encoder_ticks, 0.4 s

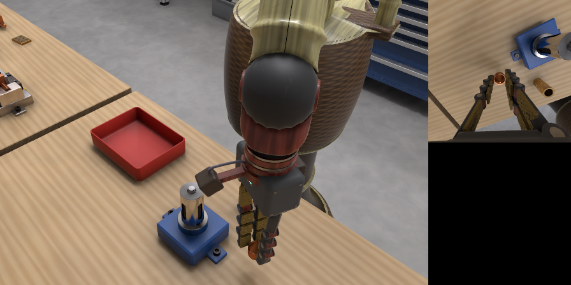R joints -20 28 30 82 0 40 -126, 609 217 75, -1 0 -100, -56 -83 1, 26. Torso joints 260. Camera 950 358 591, -63 -41 -66, -55 83 1
1815,2372,2390,2981,2050,2498,616,26,260

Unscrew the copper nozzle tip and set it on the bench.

1805,2422,2408,2957,2050,2449,693,16,260
